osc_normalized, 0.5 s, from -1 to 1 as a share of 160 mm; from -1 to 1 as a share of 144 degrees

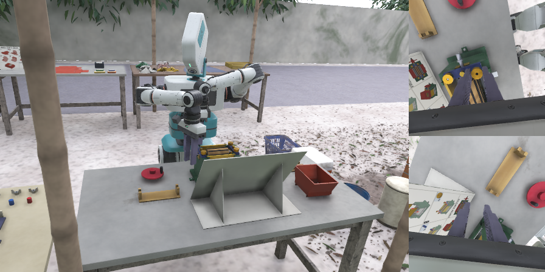R 599 -140 197, 0 0 -100, -91 -42 0, 32. L 394 -49 190, 0 0 -100, -99 13 0, 25. Base. Camera 1664 -391 748, -89 26 -37, 26 97 5

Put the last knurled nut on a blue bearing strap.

[0.000, 0.000, 0.000, 0.000, 0.000, 0.000, 0.52, 0.002, 0.000, -0.055, 0.000, 0.000, 0.000, 0.99, 0.000, 0.000, 0.000]
